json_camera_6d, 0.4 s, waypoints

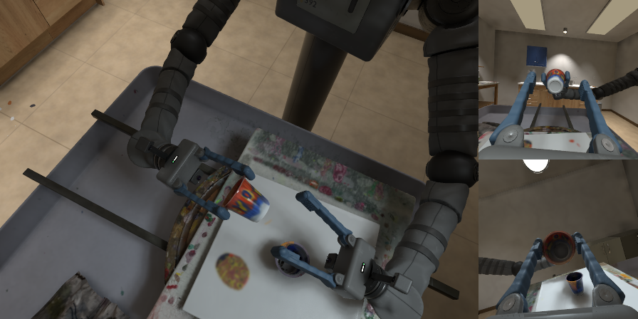R -11 56 515, 75 31 -58, -53 80 -26, 67. L 95 111 506, -78 -60 -18, 46 -75 48, 96. Camera 887, 3 -44 -90
{"right": {"position": [-0.011, 0.056, 0.515], "rotation": [-0.383, -0.507, -0.772, -0.535, 0.803, -0.262], "gripper": 0.067}, "left": {"position": [0.095, 0.111, 0.506], "rotation": [0.421, -0.294, -0.858, 0.460, -0.746, 0.481], "gripper": 0.096}}

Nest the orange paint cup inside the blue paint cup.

{"right": {"position": [0.024, 0.083, 0.514], "rotation": [-0.105, -0.402, -0.910, -0.595, 0.758, -0.266], "gripper": 0.064}, "left": {"position": [0.162, 0.126, 0.477], "rotation": [0.411, -0.304, -0.860, 0.464, -0.742, 0.484], "gripper": 0.096}}
